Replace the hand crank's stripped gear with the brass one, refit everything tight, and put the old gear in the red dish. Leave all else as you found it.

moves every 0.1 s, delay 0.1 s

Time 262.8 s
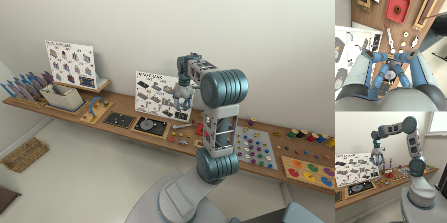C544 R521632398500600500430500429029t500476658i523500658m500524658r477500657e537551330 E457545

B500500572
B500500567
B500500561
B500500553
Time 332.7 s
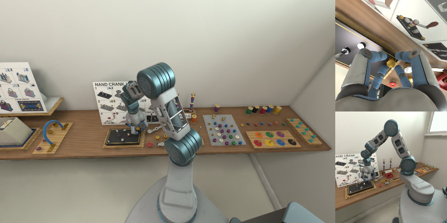C544 R453669387500600500599500483036t500472657i528500657m500528657r473500657e491557348 E457545

R500500500500453500500
R500500500500448500500
R500500500500447500500
R500500500500447500500
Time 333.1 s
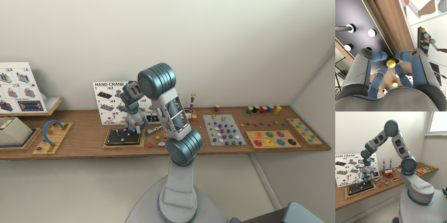C544 R453669387500600500591500543036t500472658i528500657m500528657r473500657e491557348 E457545

R500500500500447500500e505504500
R500500500500447500500
R501500499500447500500
R500500500500447500500
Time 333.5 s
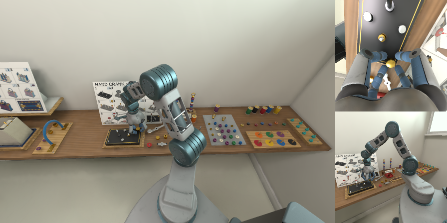C544 R453669387500600500534500594036t500472658i528500657m500528657r473500657e493558348 E457545

R500500500500447500500
R500500500500447500500
R500500500500447500500
R500500500500447499500
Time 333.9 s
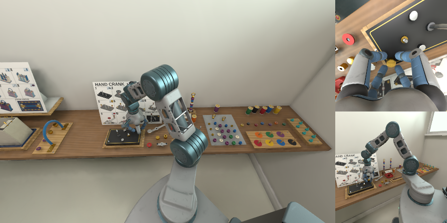C544 R453669387500600500466500594036t500472658i528500657m500528657r473500657e494559348 E457545

R500500500500447499500
R499500500500448500500e504504500
R500500500500448500500
R501499500500447500500
